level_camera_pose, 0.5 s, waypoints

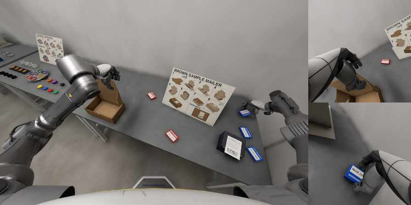R 704 696 479, 0 100 0, -26 0 97, 47, tips 13 19 134, 25 82 135, 6 82 135, -11 82 131. L -213 385 457, 5 98 20, -21 21 -96, 48, tips 13 -19 134, 25 -83 135, 7 -83 135, -11 -84 131. Base. Head 0 50. Camera 722, 0 77 64, 100 0 0
R676674370500600500474500597047t500500500i500500500m500500500r500500500 L447596364505598520479521404048t500500500i500500500m500500500r500500500 B500500500 E500500

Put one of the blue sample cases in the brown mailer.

R669659366500600500474500597032t501523496i499487498m500493499r500496499 L447596364505598520479521404049r500501500
